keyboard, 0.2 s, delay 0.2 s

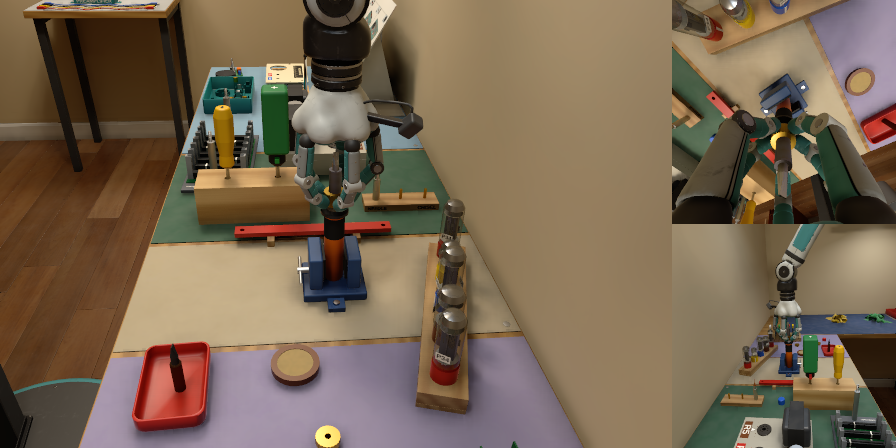R 4 354 626, 0 100 0, -99 0 -12, 22, tips 0 -20 146, 19 -4 146, 10 16 145, -13 14 146, -18 -7 146. Base. Camera 506, 1 54 84, 100 -2 0

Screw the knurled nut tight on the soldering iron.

> z3 index 1 0 0 middle 1 1 0 ring -1 1 0 little -1 0 0
